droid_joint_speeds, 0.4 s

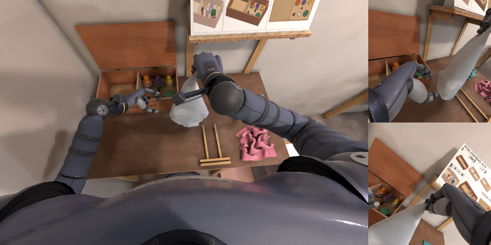R joints 32 31 -55 141 -10 -94 57, 464 -85 382, 47 3 -88, 88 7 47, 0, tips 16 45 125, 25 50 126, 6 50 125, -10 42 56, -22 41 51. L joints 0 24 -15 113 57 -56 20, 448 73 233, -13 -71 -69, -98 21 -3, 41, tips 15 -19 124, 24 -75 126, 6 -75 125, -10 -40 66, -21 -39 59. Torso joints 893. Base. Head -6 66. Camera 110 -6 782, 41 -4 -91, -10 -100 0

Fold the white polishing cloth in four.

[0.00, 0.00, 0.00, 0.00, 0.00, 0.00, 0.00, 1.00, 0.000, 0.000, 0.000, 0.000, 0.000, 0.000, 0.000, 0.000, 0.000, 0.000, 0.000, 0.000, 0.000, 0.000, 0.000, -0.12, 0.22, 0.26, -0.03, 0.55, -0.03, -0.19, 0.57, 0.000, 0.000, 0.000, 0.000, 0.000, 0.000, 0.000, 0.000, 0.000, 0.000, 0.000, 0.000, 0.000, 0.000, 0.000, 0.000, 0.000, 0.000, 0.000, 0.00, 0.00]
